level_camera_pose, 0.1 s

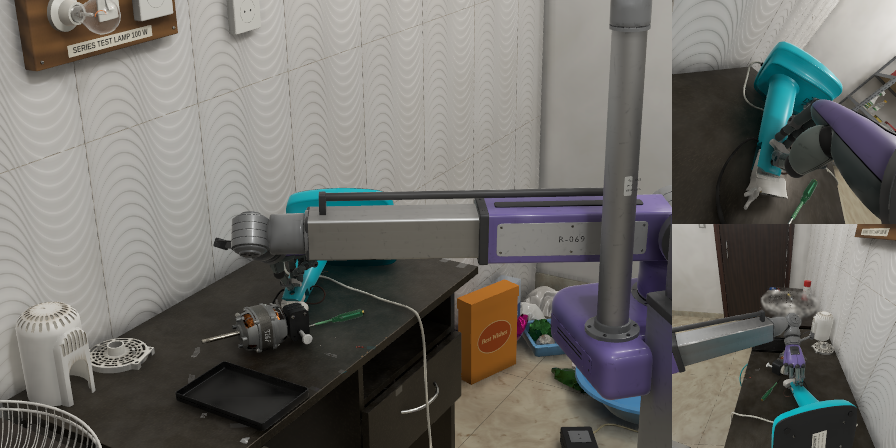R -123 831 1820, 10 96 26, 47 -28 84, 12, tips 15 35 123, 24 64 123, 7 60 123, -9 32 78, -19 32 70. Camera 898, -2 37 93, 100 5 0
R469708705510596526547472584012t500500500i500500500m500500500r500500500l500500500

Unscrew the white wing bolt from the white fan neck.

R469708705510596526517473595012t500499500i500497500m499500500l501500500
